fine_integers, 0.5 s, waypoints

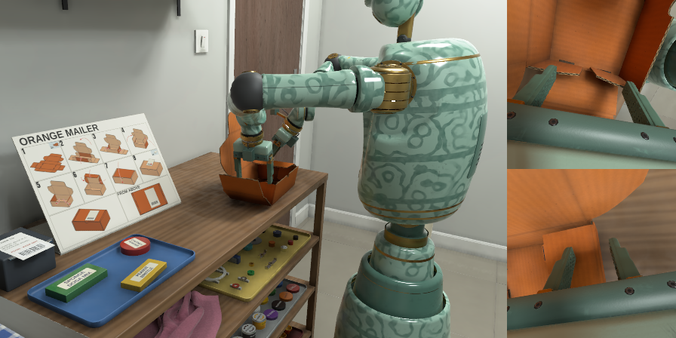R 496 -104 98, 54 3 -84, 6 -100 1, 48. L 457 110 85, 0 -19 -98, -100 -6 1, 92. Base. Camera -98 1323 535, 40 -87 -30, -90 -43 3
49641,-10378,9830,-30025,-979,-8863,4778,45713,10993,8490,21836,-20489,2008,9215,0,0,0

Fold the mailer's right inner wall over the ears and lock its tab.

49475,-10177,6147,-30129,-886,-8760,3937,45948,11178,7176,21881,-20706,2080,8015,13,-10,0
